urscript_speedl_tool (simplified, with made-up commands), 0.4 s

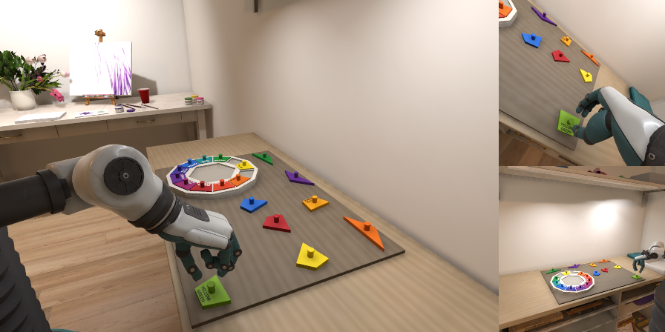R -77 337 366, 0 100 1, 93 0 38, 22, tips 15 28 125, 24 65 125, 6 65 125, -10 41 65, -22 39 59. Base. Camera 407, -1 39 92, 100 3 0

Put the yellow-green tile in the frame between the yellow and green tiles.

speedl(in_tool([0.000, 0.000, 0.029, 0.00, 0.00, 0.00]), a=5)
rq_move(195)
set_thumb([0.000, 0.000, 0.000])
set_index([0.000, 0.000, 0.000])
set_middle([0.000, 0.000, 0.000])
set_ring([0.000, 0.000, 0.000])
set_little([0.000, 0.000, 0.000])
set_base([0.000, 0.000, 0.000])
